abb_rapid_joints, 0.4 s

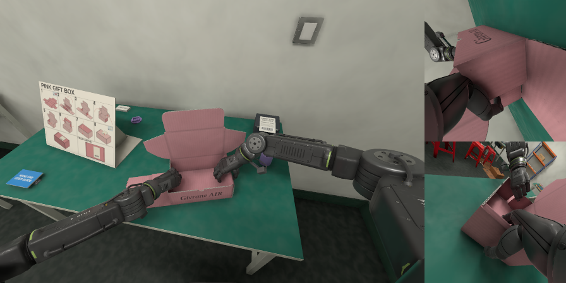R joints 72 35 -96 87 108 -49 -58, 485 -57 39, 0 0 -100, -13 99 0, 41, tips 13 17 104, 17 69 106, 4 71 105, -10 72 102, -24 68 91. L joints 21 56 -57 120 -10 -28 -12, 496 156 59, 88 15 -45, -15 99 3, 0, tips 15 -30 91, 16 -42 91, 5 -38 53, -9 -36 47, -18 -36 43. Torso joints 730. Base. Camera 134 0 602, 70 0 -71, 0 -100 0
T_ROB_R: MoveAbsJ [72.3,34.7,-95.8,86.7,107.8,-49.5,-58.4], vmax, fine, tool0;
T_ROB_R: g_MoveTo 40.6;
T_ROB_R: Set_thumb [12.9,16.7,104.0];
T_ROB_R: Set_index [17.5,68.6,105.7];
T_ROB_R: Set_middle [3.6,71.1,105.3];
T_ROB_R: Set_ring [-10.4,72.0,102.1];
T_ROB_R: Set_little [-23.5,67.7,91.5];
T_ROB_L: MoveAbsJ [20.8,55.9,-57.3,119.5,-10.2,-27.5,-11.6], vmax, fine, tool0;
T_ROB_L: g_MoveTo 0.0;
T_ROB_L: Set_thumb [15.2,-30.2,91.0];
T_ROB_L: Set_index [16.3,-41.8,90.9];
T_ROB_L: Set_middle [5.4,-37.8,52.7];
T_ROB_L: Set_ring [-8.7,-36.2,46.9];
T_ROB_L: Set_little [-18.4,-35.5,42.6];
Set_torso [730.0];
Set_base [0.0,0.0,0.0];

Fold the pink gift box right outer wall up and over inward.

T_ROB_R: MoveAbsJ [71.4,35.6,-94.8,86.7,109.0,-49.4,-60.4], vmax, fine, tool0;
T_ROB_R: g_MoveTo 27.9;
T_ROB_R: Set_thumb [13.0,23.8,103.1];
T_ROB_R: Set_index [17.5,60.0,104.6];
T_ROB_R: Set_middle [3.6,65.9,105.0];
T_ROB_R: Set_ring [-10.4,70.6,102.0];
T_ROB_R: Set_little [-23.6,63.6,91.5];
T_ROB_L: MoveAbsJ [18.6,55.2,-55.7,118.8,-13.7,-26.1,-10.7], vmax, fine, tool0;
T_ROB_L: g_MoveTo 0.5;
T_ROB_L: Set_thumb [16.5,-40.2,86.0];
T_ROB_L: Set_index [18.4,-32.2,83.2];
T_ROB_L: Set_middle [5.3,-37.8,53.6];
T_ROB_L: Set_ring [-9.0,-35.6,46.7];
T_ROB_L: Set_little [-18.1,-35.5,42.5];
Set_base [0.0,0.1,0.0];
